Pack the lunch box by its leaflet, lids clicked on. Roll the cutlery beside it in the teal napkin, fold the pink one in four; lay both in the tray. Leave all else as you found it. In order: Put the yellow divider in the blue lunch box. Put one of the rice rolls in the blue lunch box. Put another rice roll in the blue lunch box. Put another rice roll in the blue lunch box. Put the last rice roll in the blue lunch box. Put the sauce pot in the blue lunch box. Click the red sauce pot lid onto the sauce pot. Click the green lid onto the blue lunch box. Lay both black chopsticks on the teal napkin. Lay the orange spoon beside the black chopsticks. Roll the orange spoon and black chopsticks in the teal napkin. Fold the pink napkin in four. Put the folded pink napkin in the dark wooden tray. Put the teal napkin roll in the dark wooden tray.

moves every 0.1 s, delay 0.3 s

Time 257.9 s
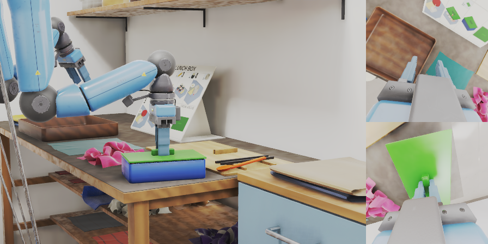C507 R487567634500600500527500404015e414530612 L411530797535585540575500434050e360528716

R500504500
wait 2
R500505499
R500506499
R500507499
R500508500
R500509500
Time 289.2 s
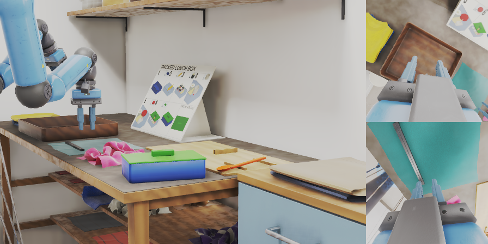C507 R423565738500600500595500530026e397527667 L389530830535585540575500434050e338528750

R536500472499512499503
R536499472500512500500
R536499472500512500500
R536500472499512499500
R536500473499512499500
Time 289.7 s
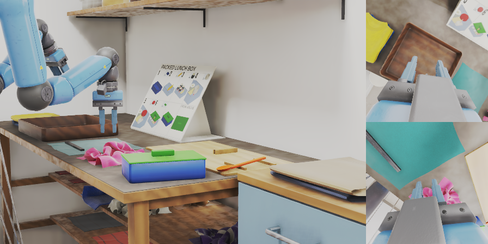C507 R443565723500600500600500508026e399528660 L389530830535585540575500434050e338528750

R535500473500512500500
R536500472500512500500
R536499472499512499500
R536499473499512499500
R536500473500512499500
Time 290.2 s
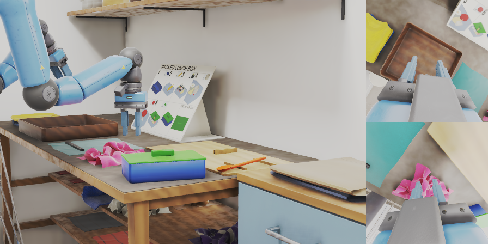C507 R465565706499600500598501482029e405527658 L389530830535585540575500434050e338528750

R536500472500512499500
R536500472500512500500
R536499473500512500503
R536499473499512499500
R535499472499512499500
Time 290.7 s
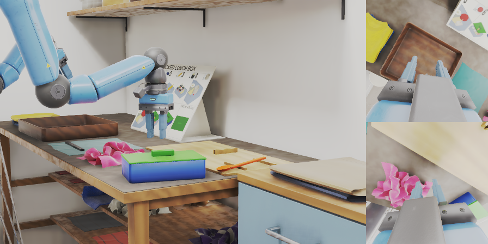C507 R483565692500600500592500462029e413526657 L389530830535585540575500434050e338528750

R535499472500512500500
R536500472500512500500
R536500473500512499500
R536499473500512499500
R536499472499512500500
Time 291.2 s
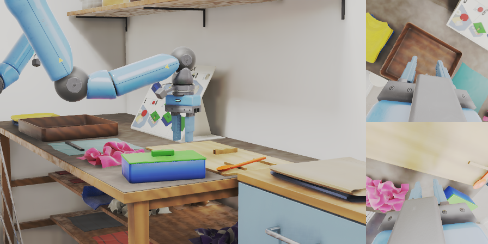C507 R503565676499600500581501442032e426521656 L389530830535585540575500434050e338528750

R536499472499512500500
R535499473500512499500
R535499473500512499500
R536500472500512499500
R534501473500512499500
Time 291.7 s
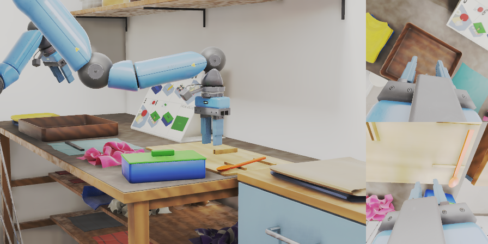C507 R525565659500600500564500423032e446510651 L389530830535585540575500434050e338528750

R526507480500509500500
R516513489500505500500
R507513495
R501510499
R499505500
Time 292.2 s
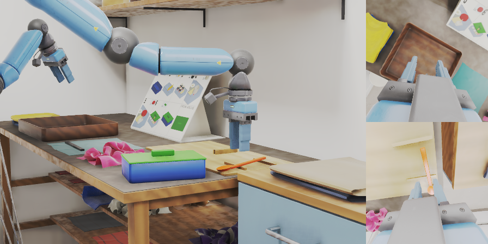C507 R540567647499600500549501413032e460496646 L389530830535585540575500434050e338528750

hold
hold
R501502501500500499500
R502505503501500497497
R503507504502499496500
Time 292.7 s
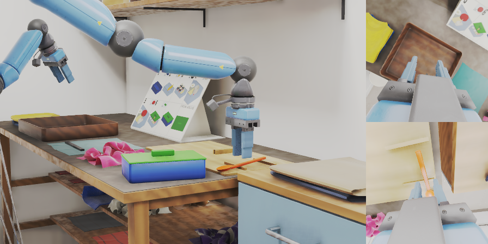C507 R541571647500600500548500412032e464491646 L389530830535585540575500434050e338528750

R504508504503499495500
R505508504503499495500
R504508504503499495495
R503506503503499496500
R502505502502499497500
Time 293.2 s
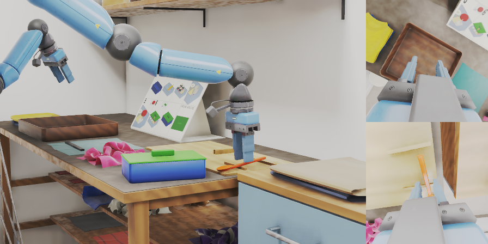C507 R543574648506600503549500413029e462494646 L389530830535585540575500434050e338528750

hold
hold
hold
hold
R500500500500500500495
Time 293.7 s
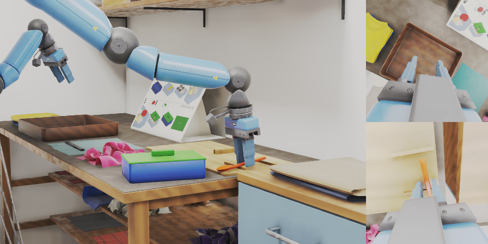C507 R544577650512599507551500414026e461496645 L389530830535585540575500434050e338528750

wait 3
R500499500500500500495
hold
R500499500500500500495
hold
R500500500500500500497
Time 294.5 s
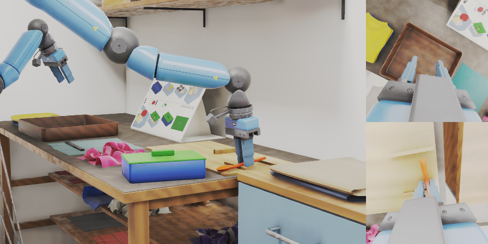C507 R544577650512599507551500414016e461496645 L389530830535585540575500434050e338528750

hold
R500500500500500500497
R500500500500500500497
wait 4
R500497500
R500494500
R500491499
R499489499
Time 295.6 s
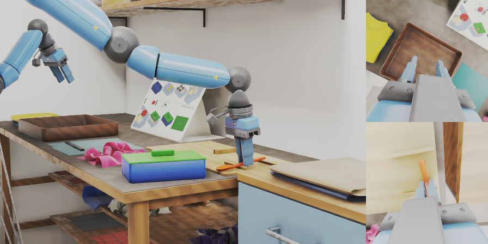C507 R544577650512599507551500414011e461495645 L389530830535585540575500434050e338528750

R498482499
R496477500500499500500
R487479506500496500500
R476484514499493501500
R468492521499490501500
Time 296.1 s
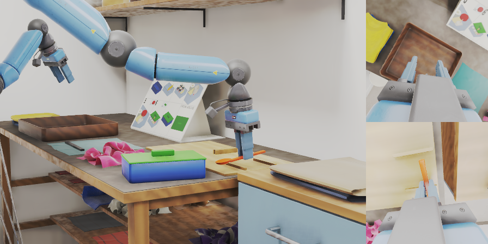C507 R544571649512599507551500414011e458498645 L389530830535585540575500434050e338528750

R463497526499488500500
R461500528499487501500
R461501528499487501500
R461501528499487501500
R461501528499487501500
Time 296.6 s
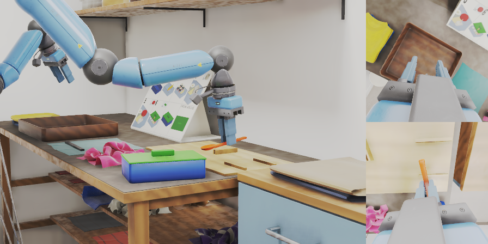C507 R530564658511599507562499422011e445511649 L389530830535585540575500434050e338528750

R462501528499487501500
R461501528499487501500
R461500527499487501500
R462500527499487500500
R462500527499487500500
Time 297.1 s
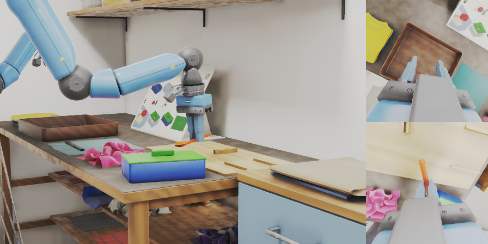C507 R509564673508599507580498440011e428521653 L389530830535585540575500434050e338528750

R462500527499487501500
R462500527499487501500
R461500527499487501500
R462500527499487501500
R462500527499487501500
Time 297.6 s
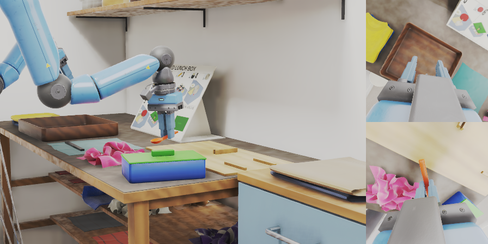C507 R488564689506600506592497462011e413526655 L389530830535585540575500434050e338528750

R462501526499487501500
R462500527499487501500
R462500527499488501500
R462500527500488501500
R462500527500487501500
